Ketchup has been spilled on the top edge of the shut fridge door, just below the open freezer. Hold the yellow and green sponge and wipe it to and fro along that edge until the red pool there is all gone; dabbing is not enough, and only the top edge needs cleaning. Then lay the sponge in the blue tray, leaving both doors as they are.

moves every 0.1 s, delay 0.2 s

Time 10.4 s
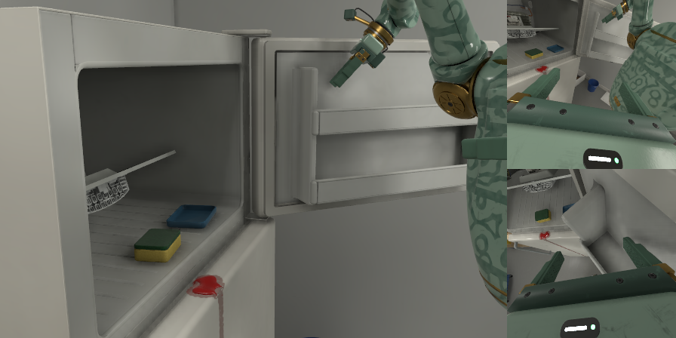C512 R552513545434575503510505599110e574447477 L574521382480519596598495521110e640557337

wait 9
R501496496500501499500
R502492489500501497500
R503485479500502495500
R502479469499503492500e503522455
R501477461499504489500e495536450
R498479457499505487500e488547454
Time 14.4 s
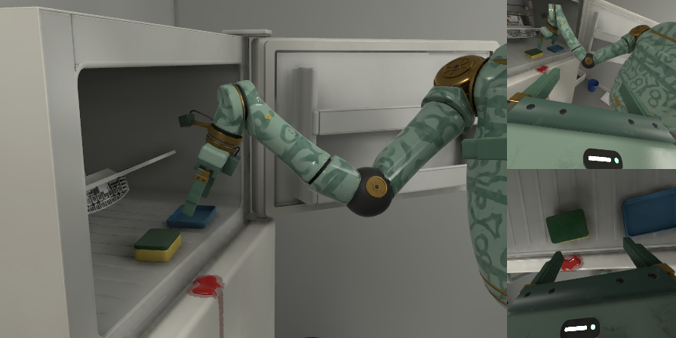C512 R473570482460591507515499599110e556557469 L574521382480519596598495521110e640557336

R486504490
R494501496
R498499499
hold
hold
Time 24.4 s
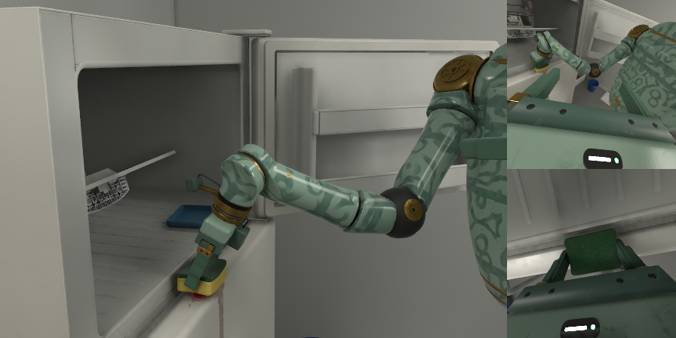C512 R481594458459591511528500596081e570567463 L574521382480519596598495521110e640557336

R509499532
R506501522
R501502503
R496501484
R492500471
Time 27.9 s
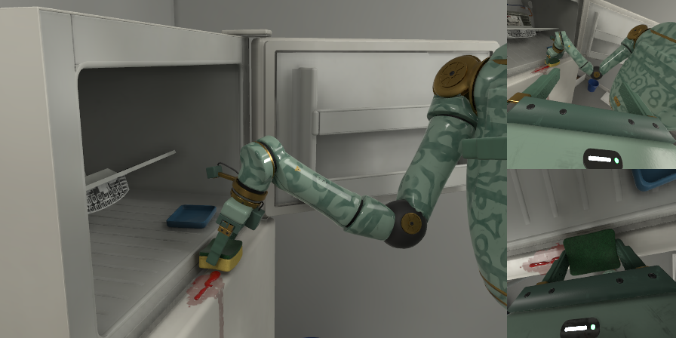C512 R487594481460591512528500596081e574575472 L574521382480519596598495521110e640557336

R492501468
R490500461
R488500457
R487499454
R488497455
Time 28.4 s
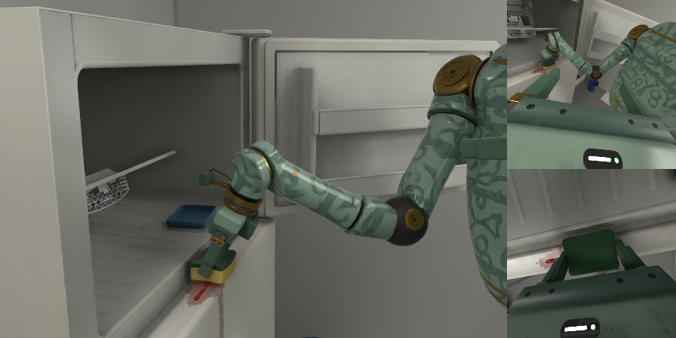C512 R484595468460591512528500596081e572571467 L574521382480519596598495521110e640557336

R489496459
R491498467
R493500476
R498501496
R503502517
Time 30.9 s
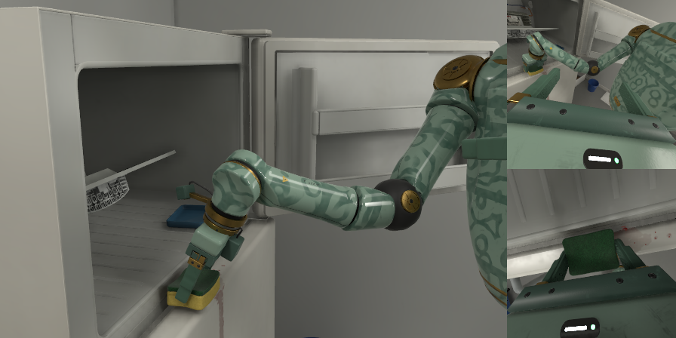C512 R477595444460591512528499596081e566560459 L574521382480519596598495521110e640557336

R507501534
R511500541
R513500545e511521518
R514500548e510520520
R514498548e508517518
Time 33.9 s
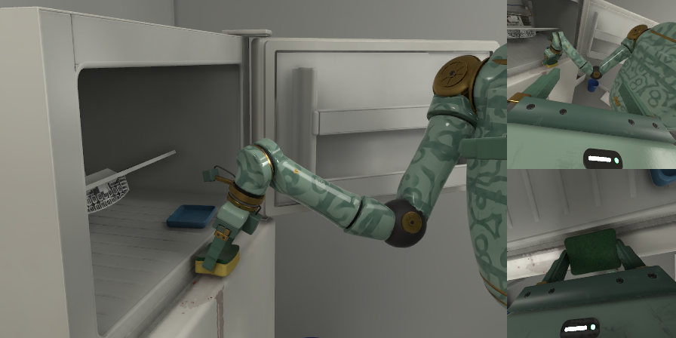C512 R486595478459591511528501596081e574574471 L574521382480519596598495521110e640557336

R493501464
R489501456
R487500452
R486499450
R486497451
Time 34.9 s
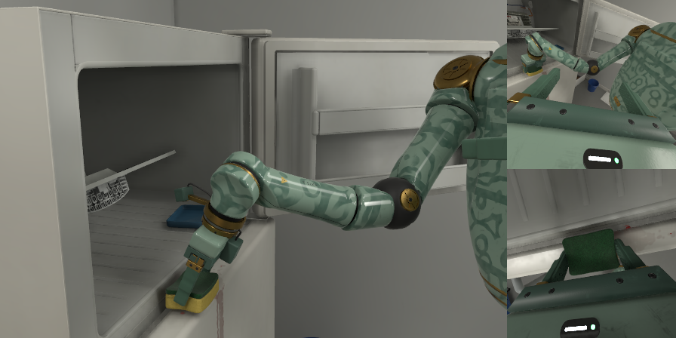C512 R477595442460591512529499596081e565559459 L574521382480519596598495521110e640557336

R508502537
R512501546e513525517
R515500551
R515500554
R515499552
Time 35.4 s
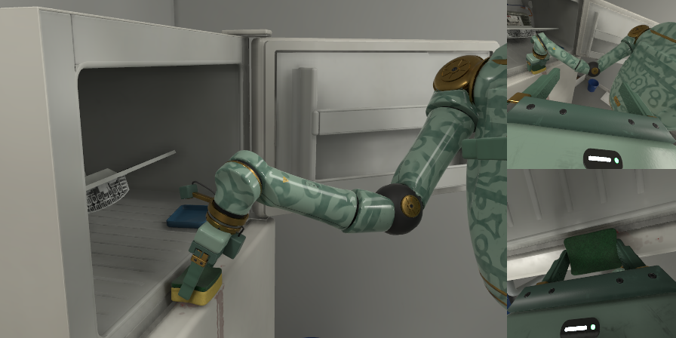C512 R479596453460591511528501596081e568565462 L574521382480519596598495521110e640557336

R514498548
R512499540
R509499531
R505499517
hold
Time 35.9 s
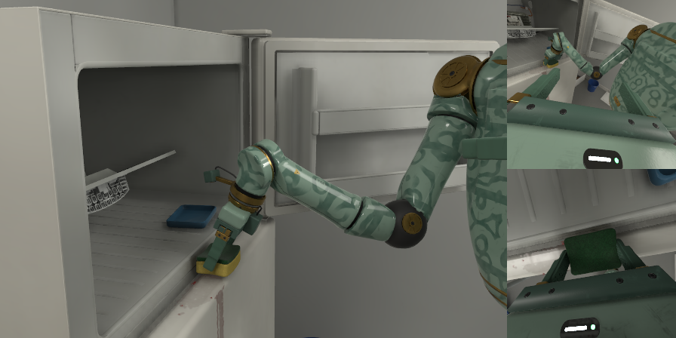C512 R487595479459591511528501596081e574575472 L574521382480519596598495521110e640557336

hold
hold
hold
hold
hold
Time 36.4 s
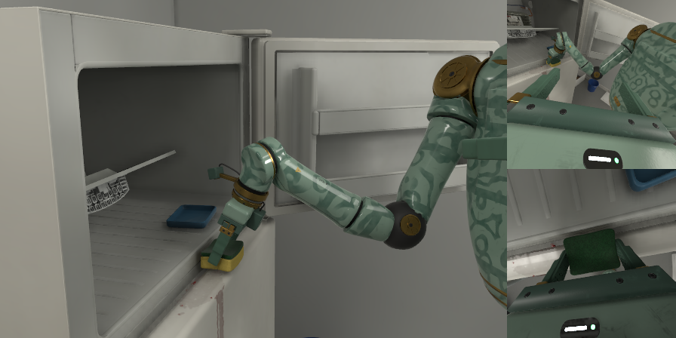C512 R488595483460591512528500596081e574576474 L574521382480519596598495521110e640557336

hold
hold
hold
hold
hold
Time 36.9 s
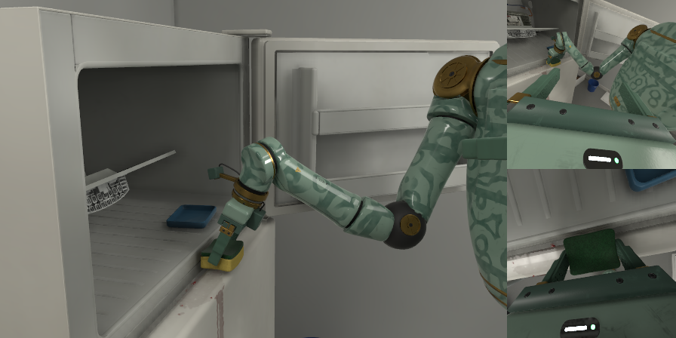C512 R488595483460591512528500596081e574576474 L574521382480519596598495521110e640557336

hold
hold
hold
hold
hold
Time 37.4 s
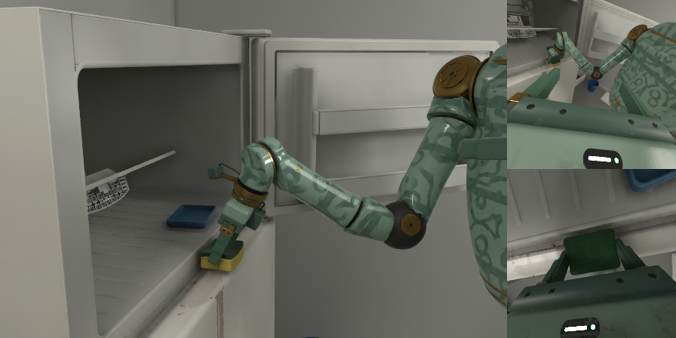C512 R488595483460591512528500596081e574576474 L574521382480519596598495521110e640557336

hold
hold
hold
hold
hold
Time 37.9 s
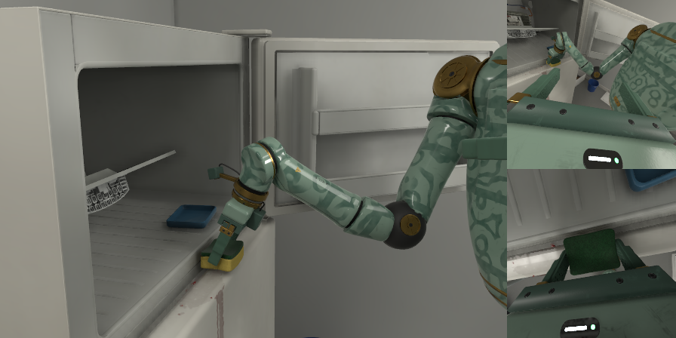C512 R488595483460591512528500596081e574576474 L574521382480519596598495521110e640557336

hold
hold
hold
hold
hold
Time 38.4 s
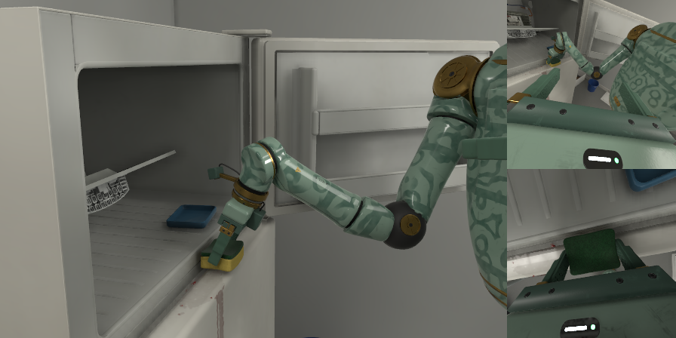C512 R488595483460591512528500596081e574576474 L574521382480519596598495521110e640557336

hold
hold
hold
hold
hold
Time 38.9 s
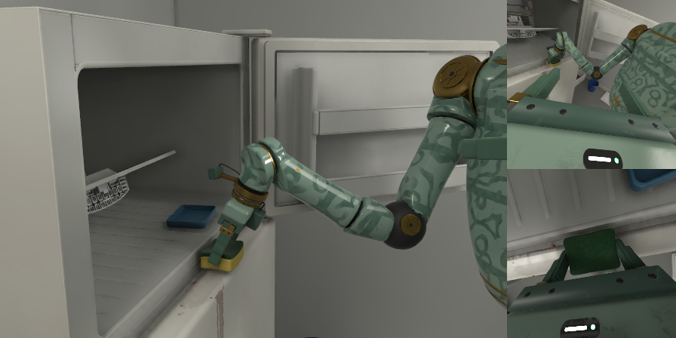C512 R488595483460591512528500596081e574576474 L574521382480519596598495521110e640557336

hold
hold
hold
hold
hold
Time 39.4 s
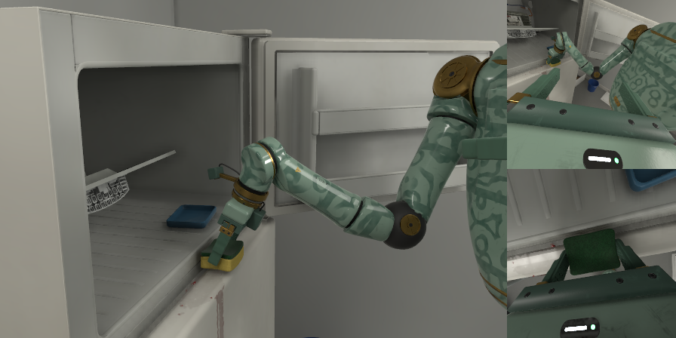C512 R488595483460591512528500596081e574576474 L574521382480519596598495521110e640557336

hold
hold
R501500499
R501501489
R500502476
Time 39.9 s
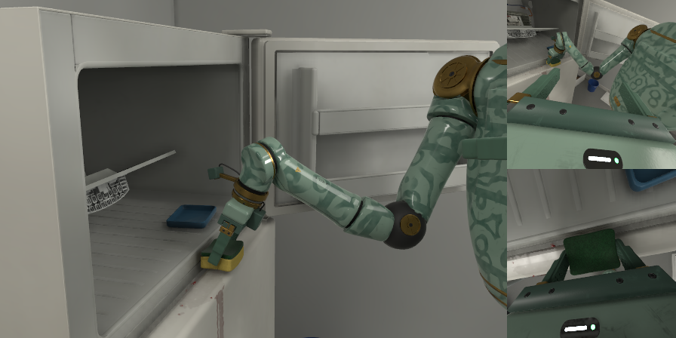C512 R488595483460591512528500596081e574576474 L574521382480519596598495521110e640557336

R496501465
R491500459
R487500453
R485500450
R485500448
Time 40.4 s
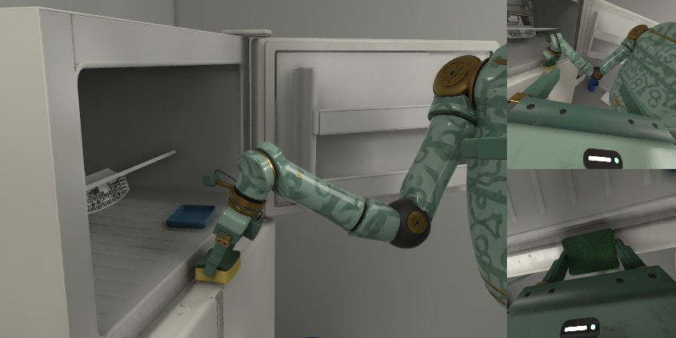C512 R486596469460591512529500596081e574573467 L574521382480519596598495521110e640557336

R486499448
R487499451
R488499456
R490498464
R492498475
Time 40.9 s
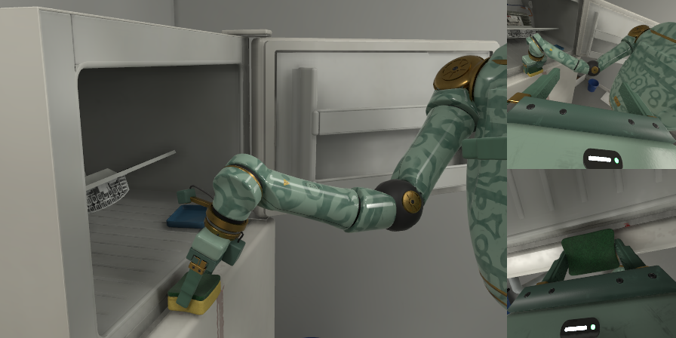C512 R478596442460591513529499596081e566560458 L574521382480519596598495521110e640557336

R496499499
R500500522
R506501537e512527513
R511501544e515530516
R513500546
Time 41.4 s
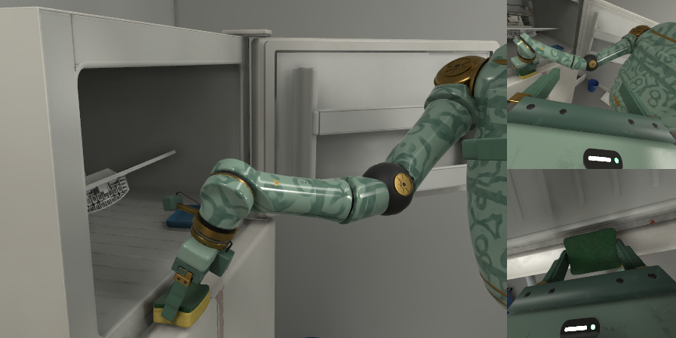C512 R474596435460591512528500596081e562554457 L574521381480519596598495521110e640557336

R513499545
R512499539
R509499528
R506501504
R502502481
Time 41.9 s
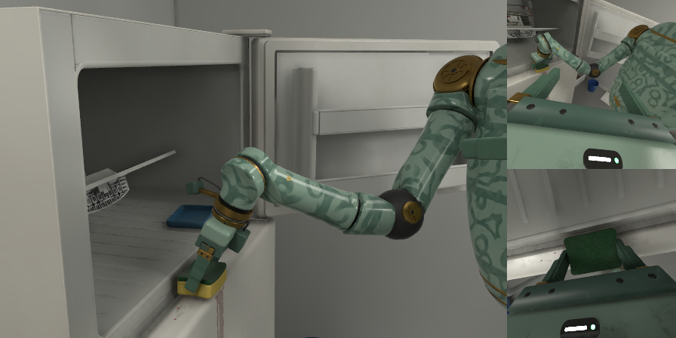C512 R481595458459591511528501596081e570568464 L574521382480519596598495521110e640557336

R496501464
R490500456
R487499454
R487499455
R490498462
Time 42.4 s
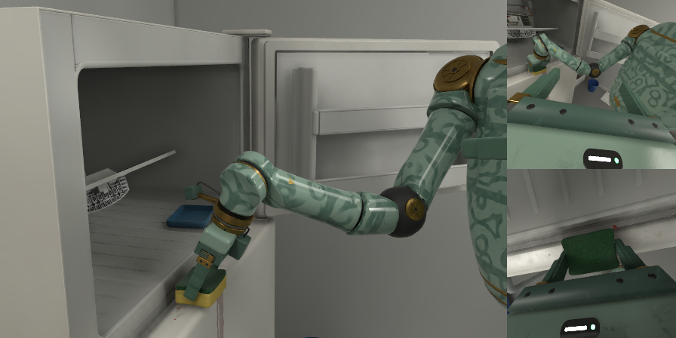C512 R480596447460591512528500596081e568564460 L574521382480519596598495521110e640557336

R493498472
R495499494
R498500516
R504501529
R509501535
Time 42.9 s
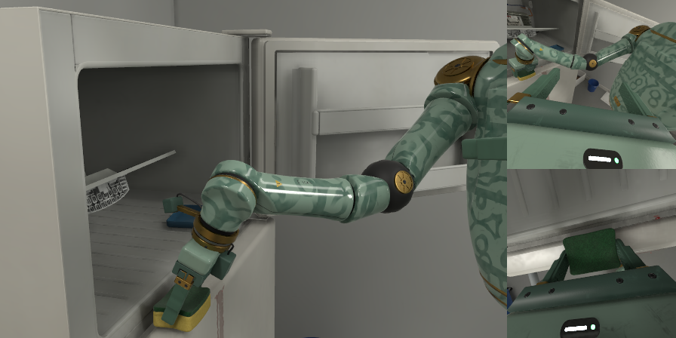C512 R474596431460591512528499596081e561552456 L574521381480519596598495521110e640557336

R511500540
R513500544e513525517
R514500547
R514500550
R515500552
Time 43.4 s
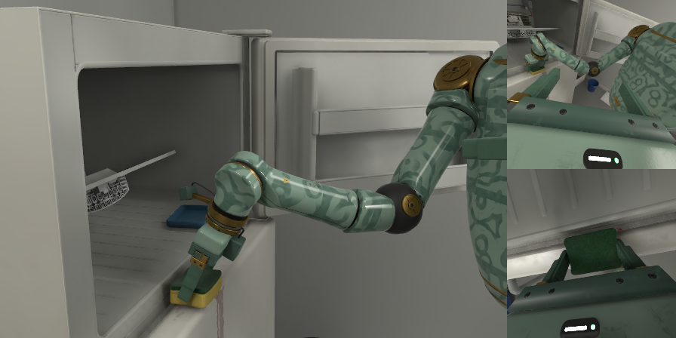C512 R479596451460591511528501596081e568565462 L574521382480519596598495521110e640557336

R515500551
R514500549
R513500546
R512500542
R510500537
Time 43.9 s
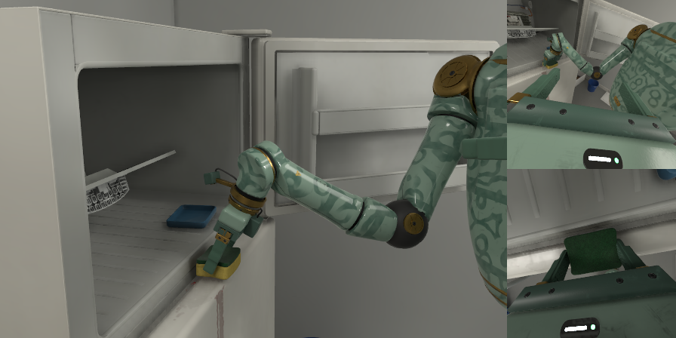C512 R487596478459591511528501596081e575575472 L574521382480519596598495521110e640557336

R508499530
R507498523
R504499514
hold
hold
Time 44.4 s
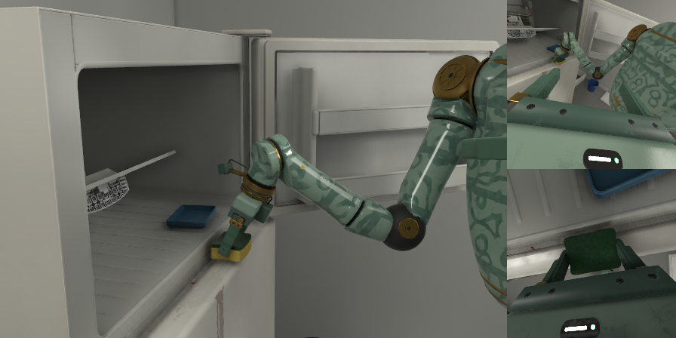C512 R492595496460591512528500596081e577579480 L574521382480519596598495521110e640557336

hold
hold
R504496499
R508490499
R510480500e498500503
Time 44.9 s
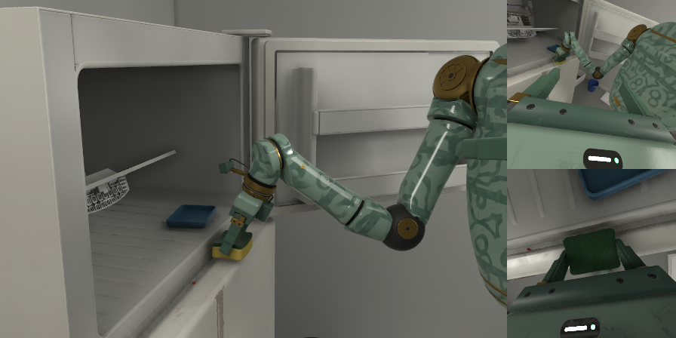C512 R493595497460591512528500596081e577579481 L574521382480519596598495521110e640557336

R510471503
R507464509e484491499
R500463514e477482486
R490472520500498499500e474477483
R482484524500496499500e473479496
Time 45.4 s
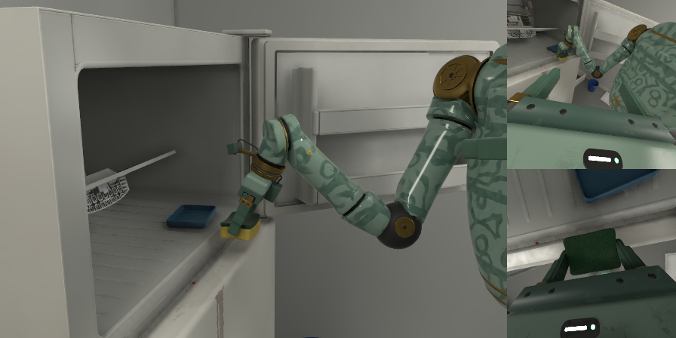C512 R497583498459591512528500596081e574578481 L574521382480519596598495521110e640557336

R474493530500496500500e474485514
R469498533500495500500
R470500532500495500500
R475500527500496501500
R482499519500497501500
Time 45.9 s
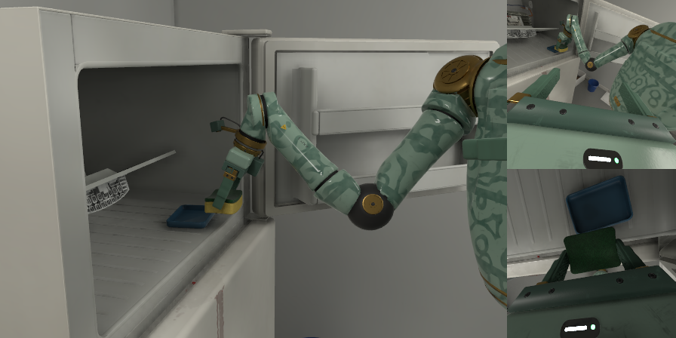C512 R486575512460591509521500598081e559568483 L574521382480519596598495521110e640557336

R489499511500498501500
R496499505
hold
hold
hold
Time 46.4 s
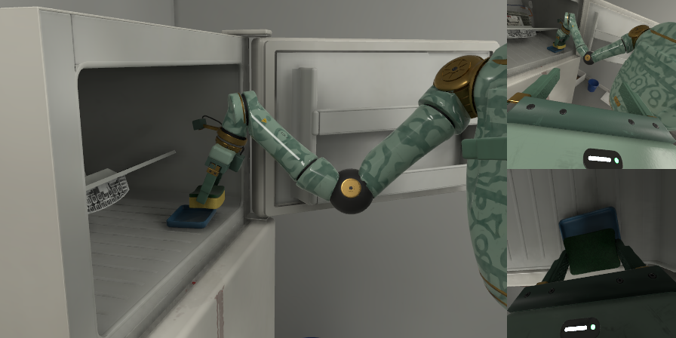C512 R477576521459591506516500599081e553563490 L574521382480519596598495521110e640557336

hold
hold
hold
R500500499
hold
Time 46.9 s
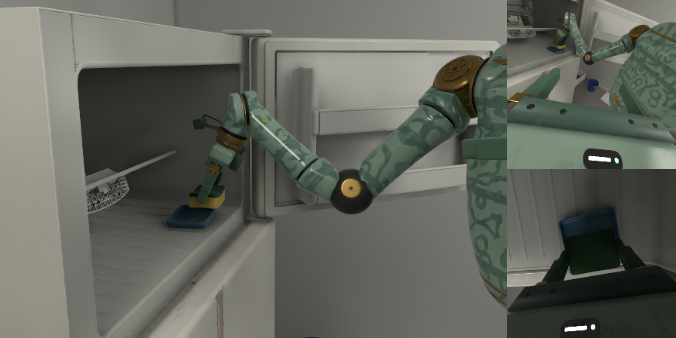C512 R477576521459591507517500599081e553563490 L574521382480519596598495521110e640557336

hold
hold
R497500501
R491502501
R484505502500499500500
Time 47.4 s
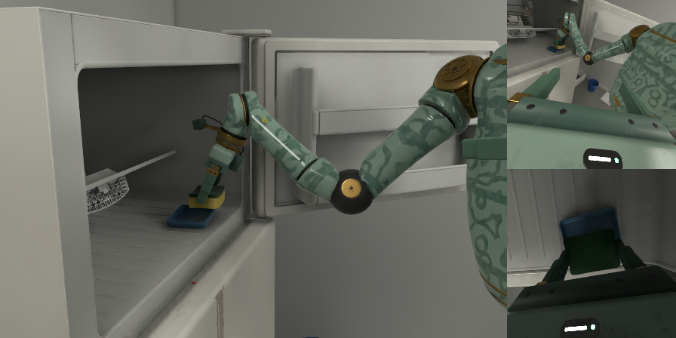C512 R477576521459591507517500599081e553563490 L574521382480519596598495521110e640557336

R480509502500498500500
R483513501
R490514501
R496512501
R500510500
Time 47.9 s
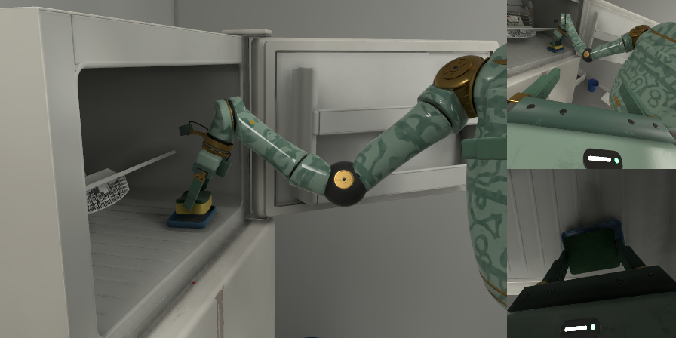C512 R469580522459591506515500599081e550559491 L574521382480519596598495521110e640557336

hold
hold
R500500500
hold
R501500500500500500515
